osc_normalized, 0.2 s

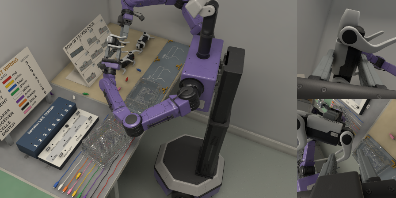R 510 -81 363, -8 79 -61, 50 -50 -71, 46. L 530 18 365, 7 -79 61, -100 -6 3, 51. Base. Camera -1 1267 1411, 17 -66 -74, -96 -27 2

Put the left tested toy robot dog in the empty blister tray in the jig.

[0.114, 0.061, -0.002, -0.019, 0.213, -0.164, 0.03, 0.000, 0.000, 0.000, 0.000, 0.000, 0.000, 0.12, 0.000, 0.000, 0.000]
